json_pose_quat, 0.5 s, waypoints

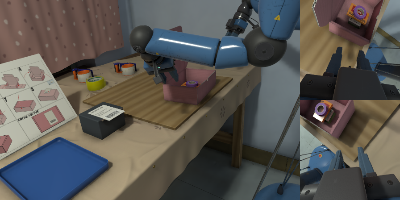R 479 -223 173, 27 48 -83, 79 -61 -10, 36. L 482 214 150, 12 -64 -76, -90 -39 19, 36. Base. Camera -35 842 434, 65 -64 -41, -73 -67 -11
{"right": {"position": [0.479, -0.223, 0.173], "rotation": [0.167, -0.866, -0.409, -0.236], "gripper": 0.036}, "left": {"position": [0.482, 0.214, 0.150], "rotation": [0.259, 0.800, -0.489, 0.232], "gripper": 0.036}, "base": [0.000, 0.000, 0.000]}

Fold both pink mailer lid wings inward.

{"right": {"position": [0.480, -0.223, 0.173]}, "left": {"position": [0.483, 0.214, 0.150]}, "base": [-0.020, -0.039, 0.000]}
